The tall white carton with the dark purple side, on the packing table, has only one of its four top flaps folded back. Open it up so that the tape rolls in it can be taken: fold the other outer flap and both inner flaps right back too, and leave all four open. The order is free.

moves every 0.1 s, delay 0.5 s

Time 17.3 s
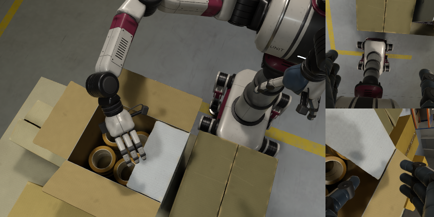C567 R479718303533568435531427439066t500457645i523541646m500541646r477541646e488669415 L584673329500600500407500538126t500576645i523426647m500426647r477426647e662629326

R517501493
R516491494
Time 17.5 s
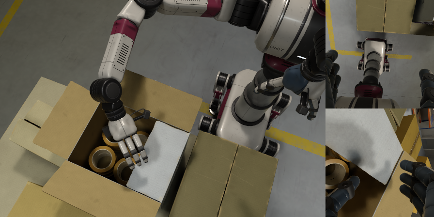C567 R480725302533568435530427439066t500457645i523541646m500541646r477541646e487671414 L584673329500600500407500538126t500576645i523426647m500426647r477426647e662629326

R513483495e503490499
R510473495e503489500
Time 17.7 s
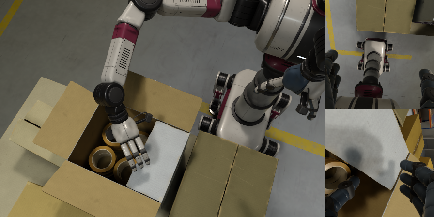C567 R481730302533568434530427439066t500457645i523541646m500541646r477541646e487673413 L584673329500600500407500538126t500576645i523426647m500426647r477426647e662629326

R510467495e504486500
R514462494e506482498
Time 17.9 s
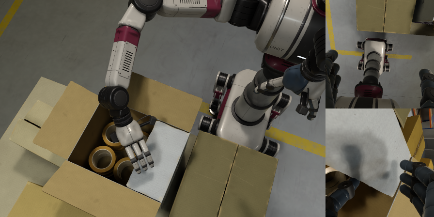C567 R485732300533568435530427439066t500457645i523541646m500541646r477541646e487673412 L584673329500600500407500538126t500576645i523426647m500426647r477426647e662629326

R521462491501500500500e509479495
R529465487
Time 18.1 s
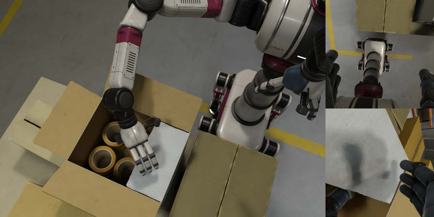C567 R488731299533568435530427439066t500457645i523541646m500541646r477541646e488671412 L584673329500600500407500538126t500576645i523426647m500426647r477426647e662629326

R536469484
R541477482501500501500
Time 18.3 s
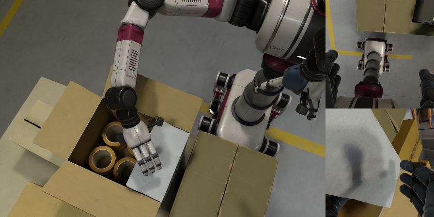C567 R490725298533568434530427439066t500457645i523541646m500541646r477541646e488669412 L584673329500600500407500538126t500576645i523426647m500426647r477426647e662629326

R544486481
R545498480
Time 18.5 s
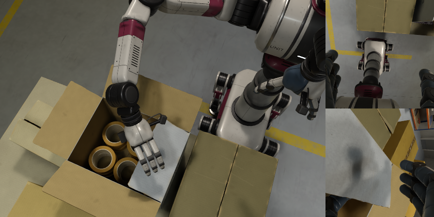C567 R493718297533568434530427439066t500457645i523541646m500541646r477541646e490665412 L584673329500600500407500538126t500576645i523426647m500426647r477426647e662629326

R544507480501500500500
R539516483
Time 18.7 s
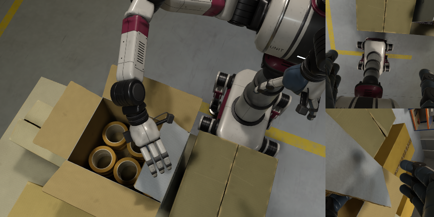C567 R499710294533569435530427438066t500457645i523541646m500541646r477541646e492660410 L584673329500600500407500538126t500576645i523426647m500426647r477426647e662629326

R533521486
R523521490500500500500
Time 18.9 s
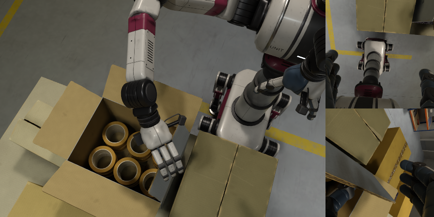C567 R507705290532569435531428438066t500457645i523541646m500541646r477541646e495655407 L584673329500600500407500538126t500576645i523426647m500426647r477426647e662629326

R514516494
R507509497
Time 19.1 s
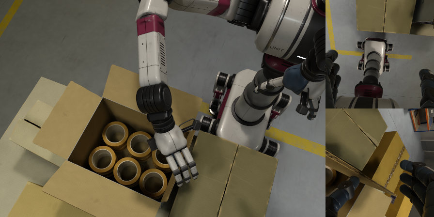C567 R519704285532570436531429437066t500457645i523541646m500541646r477541646e501649399 L584673329500600500407500538126t500576645i523426647m500426647r477426647e662629326

R502503499500500500500
hold
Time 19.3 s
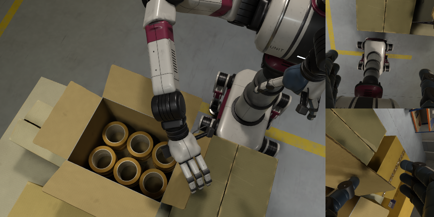C567 R525707282531571437531429437066t500457645i523541646m500541646r477541646e502648397 L584673329500600500407500538126t500576645i523426647m500426647r477426647e662629326

R500500500
hold
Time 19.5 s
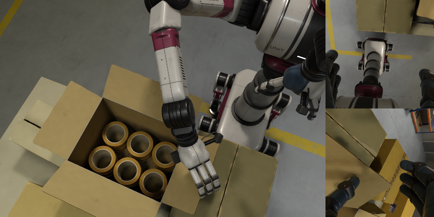C567 R531711280531571437531429437066t500457645i523541646m500541646r477541646e504648393 L584673329500600500407500538126t500576645i523426647m500426647r477426647e662629326

R498494502t500492500i500508500m500508500r500508500
R496484503t500482500i500517500m500517500r500517500
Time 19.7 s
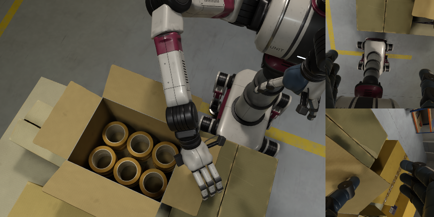C567 R533714279531571437531429437066t500457645i523541646m500541646r477541646e505648391 L584673329500600500407500538126t500576645i523426647m500426647r477426647e662629326

R495473507t500474500i500522500m500522500r500522500
R495464513t500471500i500523501m500523501r500523501
R497461519t500480500
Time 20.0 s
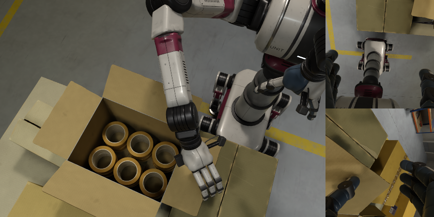C567 R533714279531571437532429437066t500458645i523541646m500541646r477541646e505648391 L584673329500600500407500538126t500576645i523426647m500426647r477426647e662629326

R500461523t500488499e499487526
R503464526t500496499i500506499m500506499r500506499
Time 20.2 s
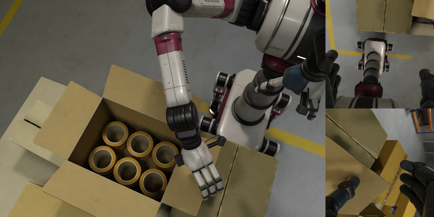C567 R533713279531571437532429436067t500457645i523542646m500542646r477542646e505648392 L584673329500600500407500538126t500576645i523426647m500426647r477426647e662629326

R505467529
R505472529
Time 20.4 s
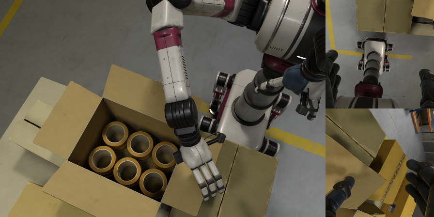C567 R531707280531571437532429437092t500445645i523554647m500554647r477554647e505646394 L584673329500600500407500538126t500576645i523426647m500426647r477426647e662629326

R506477525
R504486517
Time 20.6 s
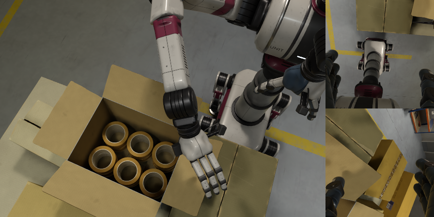C567 R531699284531571437531429437122t500428646i523568647m500568647r477568647e505643399 L584673329500600500407500538126t500576645i523426647m500426647r477426647e662629326

R502494507
hold
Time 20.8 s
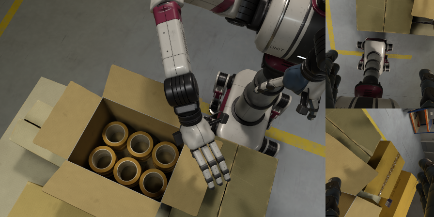C567 R531691290531571436531429437126t500425645i523571647m500571647r477571647e505640406 L584673329500600500407500538126t500576645i523426647m500426647r477426647e662629326

hold
hold
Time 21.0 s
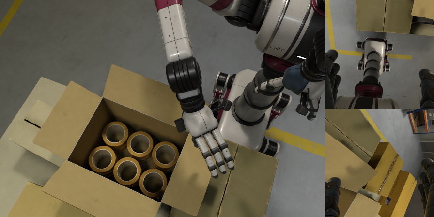C567 R532685296531571436531429437126t500425645i523573647m500573647r477573647e506638412 L584673329500600500407500538126t500576645i523426647m500426647r477426647e662629326

hold
hold
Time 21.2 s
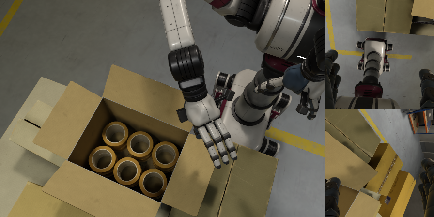C567 R533681300531571436531429437126t500424645i523574647m500574647r477574647e506636416 L584673329500600500407500538126t500576645i523426647m500426647r477426647e662629326

hold
hold
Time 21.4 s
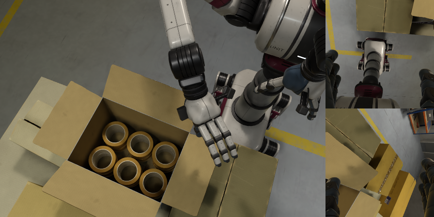C567 R533681301531571437531429437126t500424645i523574647m500574647r477574647e506636417 L584673329500600500407500538126t500576645i523426647m500426647r477426647e662629326

hold
hold
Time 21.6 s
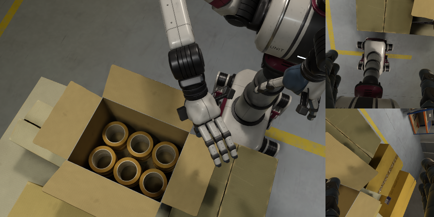C567 R533681301531571437531429436126t500424645i523574647m500574647r477574647e506636417 L584673329500600500407500538126t500576645i523426647m500426647r477426647e662629326

hold
hold
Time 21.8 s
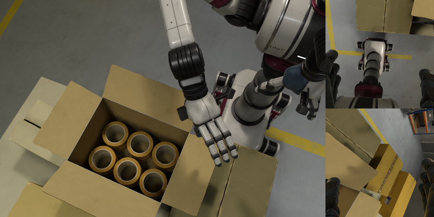C567 R533681301531571437531429436126t500424645i523574647m500574647r477574647e506636416 L584673329500600500407500538126t500576645i523426647m500426647r477426647e662629326

hold
hold
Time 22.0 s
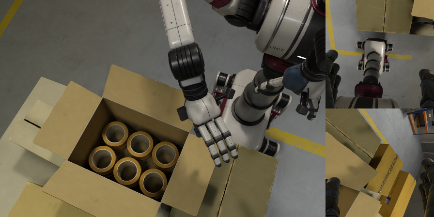C567 R533681301531571437531429436126t500424645i523574647m500574647r477574647e506636416 L584673329500600500407500538126t500576645i523426647m500426647r477426647e662629326

hold
hold
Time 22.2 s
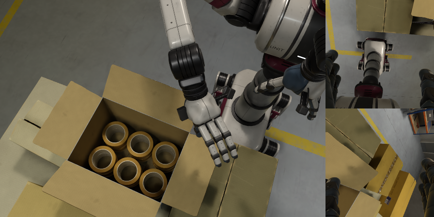C567 R533681301531571437531429436126t500424645i523574647m500574647r477574647e506636416 L584673329500600500407500538126t500576645i523426647m500426647r477426647e662629326

hold
hold
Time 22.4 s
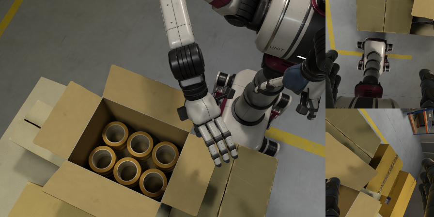C567 R533681301531571437531429436126t500424645i523574647m500574647r477574647e506636416 L584673329500600500407500538126t500576645i523426647m500426647r477426647e662629326

done
